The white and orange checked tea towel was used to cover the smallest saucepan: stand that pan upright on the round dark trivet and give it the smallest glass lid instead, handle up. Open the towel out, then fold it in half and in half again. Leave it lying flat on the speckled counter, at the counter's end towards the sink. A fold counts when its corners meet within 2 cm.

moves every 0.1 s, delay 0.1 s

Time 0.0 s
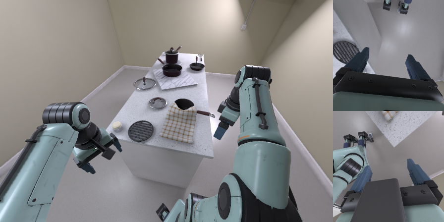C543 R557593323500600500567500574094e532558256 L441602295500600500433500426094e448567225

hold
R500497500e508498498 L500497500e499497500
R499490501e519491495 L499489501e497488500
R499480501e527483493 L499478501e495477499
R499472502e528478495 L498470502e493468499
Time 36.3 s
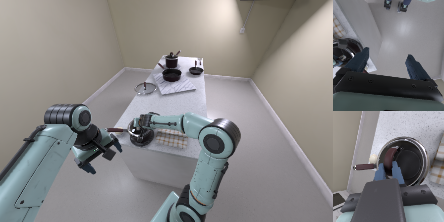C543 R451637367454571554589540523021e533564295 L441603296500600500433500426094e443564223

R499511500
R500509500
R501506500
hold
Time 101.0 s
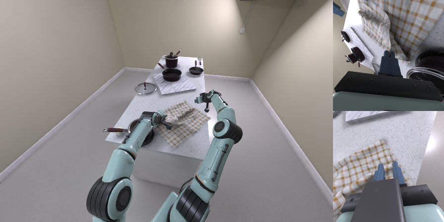C543 R563646435484574565597500523031e561596323 L492636377527572564436563456002e460591267

R506524494486517499506e489507512
R506523493487516499500e490510514
R506520494487516498503e491513513
R504517495490513498500e493512513
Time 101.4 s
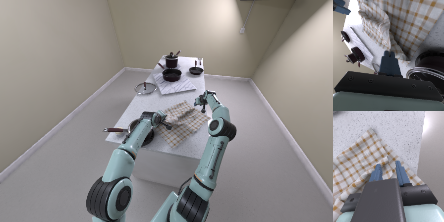C543 R565654432497584555600501504040e557599327 L492636377526572564436563456002e459591266

R503513497492510499500e496512509
Re498507505
R500503499
hold
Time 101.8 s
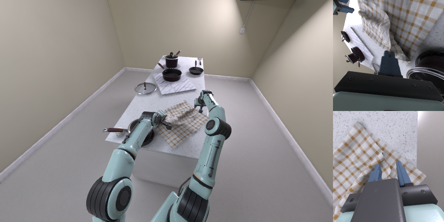C543 R566658431503588547600500493040e556602330 L492636377527572564436563456002e460591266

hold
hold
hold
R500501499500503500500
R499502497499506500500
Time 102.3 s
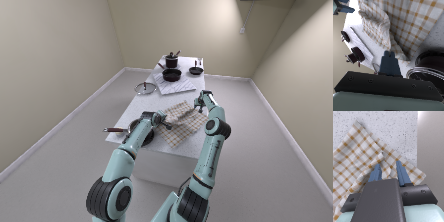C543 R566658431504588547600500492040e556601329 L492636377527572564436563456002e460591266

R497504494498512501500e497496499
R496506492497517501497e497497499
R495508491497520502500e497497500
R495508491497521502500e495498501
